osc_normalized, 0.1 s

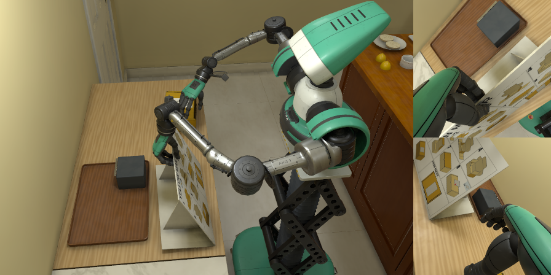R 410 -310 1069, 11 10 -99, 69 71 15, 83, tips 15 -2 124, 21 96 126, 4 96 126, -13 96 122, -27 93 108. L 500 37 1140, -53 5 -85, -84 9 53, 0, tips 13 -40 123, 18 -53 124, 3 -52 125, -13 -50 120, -27 -49 109. Base. Camera 504 1053 2126, -8 -74 -66, -99 11 0

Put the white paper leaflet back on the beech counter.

[0.000, 0.000, 0.000, 0.000, 0.000, 0.000, -0.72, 0.000, 0.000, 0.000, 0.000, 0.000, 0.000, 0.000, 0.000, 0.000, 0.000, 0.000, 0.000, 0.000, 0.000, 0.000, 0.026, 0.000, -0.015, -0.001, -0.010, 0.006, 1.00, 0.000, 0.000, 0.000, 0.000, 0.000, 0.000, 0.000, 0.000, 0.000, 0.000, 0.000, 0.000, 0.000, 0.000, 0.000, 0.000, 0.000, 0.000]
